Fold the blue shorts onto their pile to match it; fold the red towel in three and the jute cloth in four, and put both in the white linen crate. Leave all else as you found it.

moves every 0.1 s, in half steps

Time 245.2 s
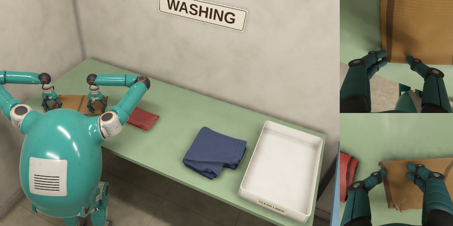C541 R393818621500600500400500498042t500470645i512529647m488528646e467756609 L322817618500600500600500498041t500530646i512471647m488471647e253747595

R500512500 L500512500
R498512499 L500510500
R500510500 L500508500
R500508500 L500506500
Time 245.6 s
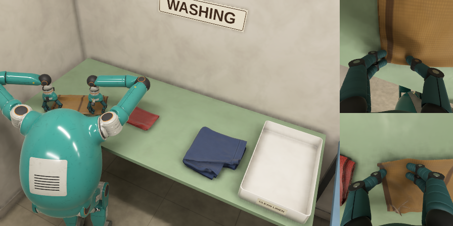C541 R393820621500600500400500497042t500470645i512529647m488528646e467757609 L322819618500600500600500498041t500530646i512471647m488471647e253748596

R500506500 L500506500
hold
R502506501
Lm500499500
Rm500501500
hold
Rt500504500i500496500m500497500 Lt500496500i500504500m500504500
R500506500i500495500m500496500 L503504499t500495500i500505500m500505500
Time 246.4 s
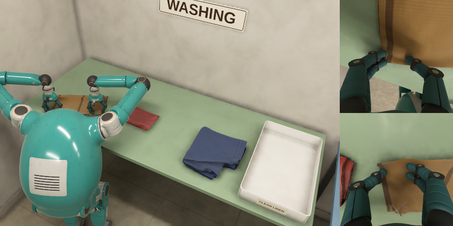C541 R393820621499600500400499497039t500471645i512528646m488527646e467757609 L322820618499600500600501498039t500528646i512472647m488473646e253748596

R496506501t500504500 L504504499t500495500
R496506501t500504500i500496500m500496500 L506504500t500495500i500505500m500505500
R497504501t500504500i500496500m500496500 L506504500t500495500i500505500m500504500
R497504501t500504501i500496501 L506504500t500495500m500504500
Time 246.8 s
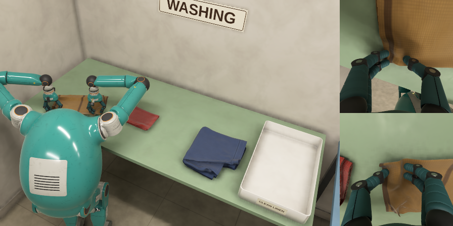C541 R391820621499600500400499497030t500476645i512523646m488523646e466757610 L323820618499600500600501498027t500522646i512478646m488478646e254748597

R496504501t500504501m500496501 L506504502t500495500i500504500m500504500
R496504501t500505500i500496500 L506504502t500495500i500504500m500504500
R496506501t500506499i500495500m500496500 L506502500t500495500i500504501m500504501
R496506501t500506500i500495500m500495500 L506502500t500495500i500504501m500504501
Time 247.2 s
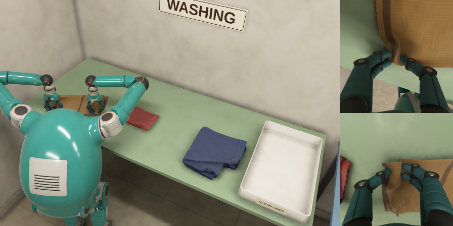C541 R390820621499600500400499498022t500480645i512520646m488519646e465757610 L324820618499600500600501498019t500517646i512481646m488482646e254748598

R496506499t500505500 L506504500t500495500i500504500m500504500
R496504499t500504500i500496500m500496500 L506504500t500495500i500505500m500505500
R496506501t500505500i500496500m500496500 L506504500t500495500i500505500m500505500
R496506501t500505500i500496500m500496500 L506504502t500495500m500504500
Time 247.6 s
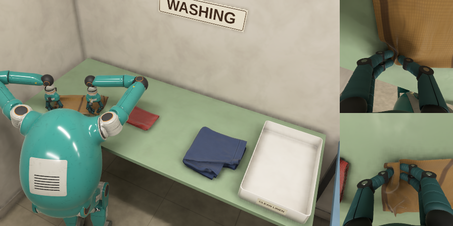C541 R389820621500600500400500498011t500486645i512514646m488514646e463758611 L326820618499600500600501498007t500511646i512486646m488487646e255748599

R496504499t500505500i500496501m500496501 L506504502t500495500i500504500m500505500
Rt500501500i500496501 Lt500494500i500505500m500505500
Ri500495500m500495500 Lt500494499
R500506500i500494500m500494500 L500504500t500495499i500505500m500505500
Rt500501499i500494499m500494499 Lt500498499i500506500m500501500
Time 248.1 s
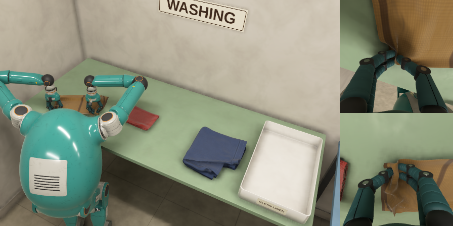C541 R388820621499600501400499498009t500485646i512510647m488511647e463757611 L326819619500600500600500498002t500508647i512490647m488489647e256748599

Ri500494499m500499499
Ri500493499m500499499 Li500507499m500501499
Lt500494498i500503499m500504499
Rt500504499i500498499m500498499 Lt500491496i500505497m500506498
Rt500507498i500496498m500495499 Lt500488495i500506497m500508497
Rt500510496i500494497m500493497
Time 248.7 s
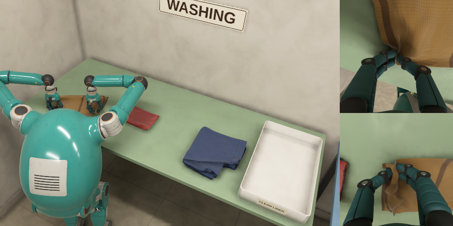C541 R388820621499600500400499498007t500485646i512507647m488511647e463757611 L326820619500600500600500498001t500509647i512492647m488490647e256748599

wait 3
Rm500495499
Rt500510496i500492497m500492498 Lt500485493i500510496m500510496
R502500501t500516493i500487494m500487495 L498500499t500479489i500515493m500515493
R502498501t500517492m500487494 L500496500t500478488i500516493m500516493
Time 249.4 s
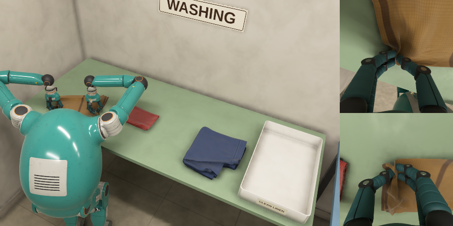C541 R389820620500600500400500497000t500489645i512505646m488508646e463758611 L326819619500600500600500498000t500508646i512492647m488491646e256748599

R502494501i500486494m500486494 L500494500
R500486500 L499488502
R499478502i500486493 L499480502
R500470506t500517491 L500472506500498500500
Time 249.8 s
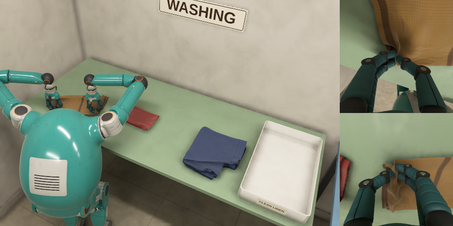C541 R389817621500600500400500498000t500489645i512505646m488508646e463756611 L326817619500600500600500498000t500507646i512492647m488492646e256747599

R499464510 L499466510500496500500
R500458513 L500460513500496500500
R499454515500498500500e496468494 L499456515500496500500
R500448519503498499500e496468494 L501450517502496501500
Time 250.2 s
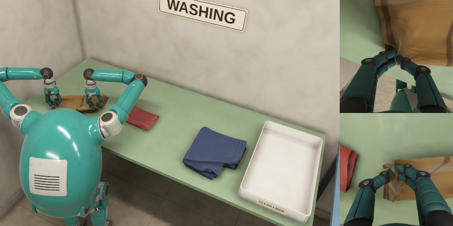C541 R389810623500600500400500497000t500489645i512505646m488508646e462751610 L326809621500600500600500501000t500507646i512492647m488492646e256745598

R501440523504500499500e494470494 L501442523504498499500e506476494
R501432530504498499500 L501434530506498500500
R500426538506498500500 L499428535506498502500
R498426544506500500500 L498426539506498502500
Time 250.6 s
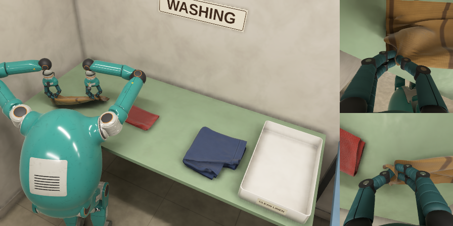C541 R389796629500600503400500496000t500489645i512505646m488508646e460745609 L326796627500600503600500503000t500507646i512492647m488492646e258740597

R500428546506500500500 L498428544506498500500
R499436548506498500500 L498434546506498500500
R497446547506498500500 L498444546506498500500
R497454547508500501500e479476499 L498454546508498501500e517482506
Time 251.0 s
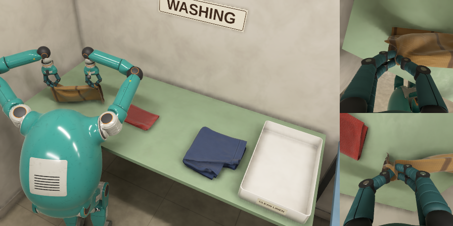C541 R388781639499600507400500495000t500489645i512505646m488508646e456740609 L325781636500600508600500504000t500507646i512492647m488492646e261737599

R496458549510500501500e480476498 L495460547508498501500
R496462551511498499500 L495462549510500501500
R493464553511498499500 L493466553510500501500
R492466556510500501500 L493466554510500501500
